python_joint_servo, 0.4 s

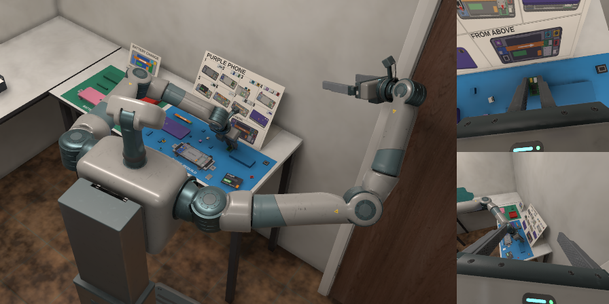R joints 100 67 -47 77 -54 91 -22, 591 -429 594, 44 78 -44, 83 -54 -13, 128. L joints 86 14 -107 91 -122 65 80, 704 -14 16, 44 -7 -90, -16 -99 0, 23. Torso joints 734. Base. Camera -727 -650 1537, 64 29 -71, 46 -89 5
right.servo_j([1.743, 1.163, -0.817, 1.349, -0.946, 1.582, -0.381])
right.gripper.move(0.128)
left.servo_j([1.504, 0.245, -1.876, 1.595, -2.130, 1.126, 1.398])
left.gripper.move(0.023)
torso.move(0.734)
base.move(0.000, 0.000, 0.000)

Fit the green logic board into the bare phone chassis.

right.servo_j([1.744, 1.163, -0.817, 1.348, -0.946, 1.583, -0.380])
left.servo_j([1.550, 0.256, -1.878, 1.634, -2.094, 1.140, 1.407])
left.gripper.move(0.020)
